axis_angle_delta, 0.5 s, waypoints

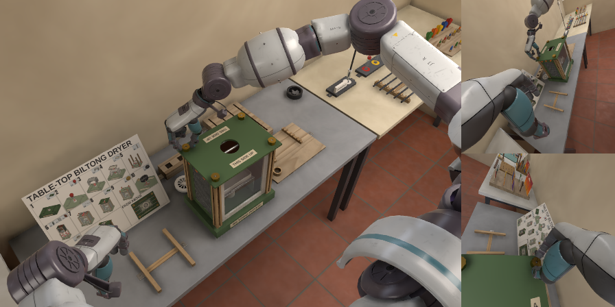R 762 122 300, -1 -1 -100, 50 87 -1, 10, tips 20 36 153, 24 76 155, 9 56 87. L 458 520 439, 0 0 -100, -70 71 0, 77, tips 21 -9 154, 30 -106 155, 6 -107 154. Base. Camera 11 572 1241, 50 -43 -75, -65 -76 0

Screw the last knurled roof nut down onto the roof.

right position: -0.1 0.0 0.1; rotation: -0.91 0.31 -0.27 0.1; thumb: -1.4 0.2 0.0; index: 1.5 -0.1 0.0; middle: 0.0 0.0 0.0
left position: -0.1 0.0 0.0; thumb: 0.0 0.0 0.0; index: 0.0 0.0 0.0; middle: 0.0 0.0 0.0
base: 0.0 0.0 0.0
